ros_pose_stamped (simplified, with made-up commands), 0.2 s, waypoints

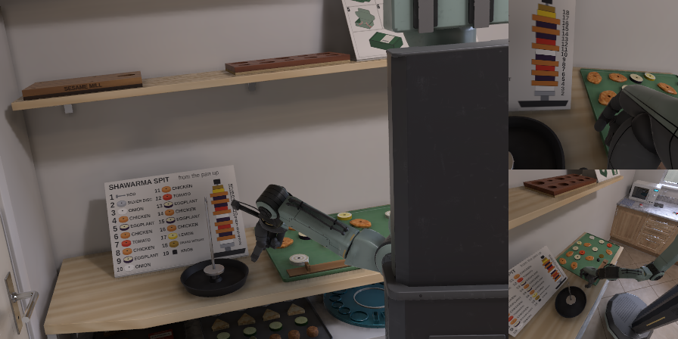R 398 434 950, 9 35 -93, 97 -24 0, 39, tips 20 16 141, 20 96 142, 8 52 89, -13 48 79. Base. Camera -1034 226 1617, 95 13 -28, 11 -99 -9
pose: {position: {x: 0.3984, y: 0.4338, z: 0.9497}, orientation: {x: -0.775, y: -0.604, z: -0.145, w: 0.116}}
gripper: {position: 0.0391}
thumb: {thumb_x: 0.0197, thumb_y: 0.0160, thumb_z: 0.1406}
index: {index_x: 0.0196, index_y: 0.0962, index_z: 0.1418}
middle: {middle_x: 0.0081, middle_y: 0.0521, middle_z: 0.0893}
ring: {ring_x: -0.0133, ring_y: 0.0484, ring_z: 0.0793}
base: {forward: 0.0000, left: 0.0000, turn_left: 0.000}

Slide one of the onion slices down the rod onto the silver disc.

pose: {position: {x: 0.4160, y: 0.3917, z: 0.9525}, orientation: {x: -0.825, y: -0.535, z: -0.151, w: 0.100}}
thumb: {thumb_x: 0.0197, thumb_y: 0.0159, thumb_z: 0.1405}
index: {index_x: 0.0196, index_y: 0.0964, index_z: 0.1416}
middle: {middle_x: 0.0081, middle_y: 0.0521, middle_z: 0.0894}
ring: {ring_x: -0.0133, ring_y: 0.0480, ring_z: 0.0794}
base: {forward: -0.0002, left: 0.0000, turn_left: 0.000}
